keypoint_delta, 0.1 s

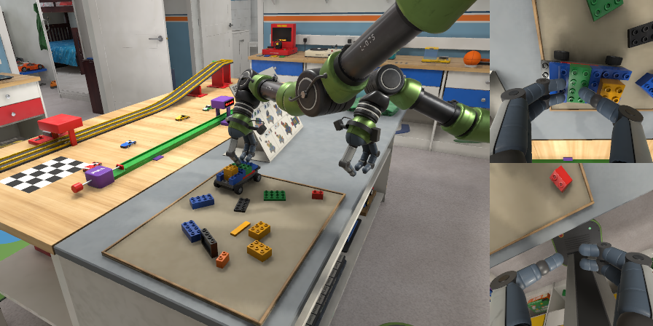R 277 414 828, 0 100 0, 77 0 64, 21, tips 0 -19 130, 12 18 131, -12 18 131. L -21 456 1022, 1 100 1, -59 1 -81, 18, tips 0 19 138, 12 -16 138, -12 -16 138. Base. Camera 533, -1 41 91, 100 3 0

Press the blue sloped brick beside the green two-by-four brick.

R500500500496501497503500503t500500500i500501501m500500500 L501494500468500455532499542t500525507i500470508m500470508 B500500500
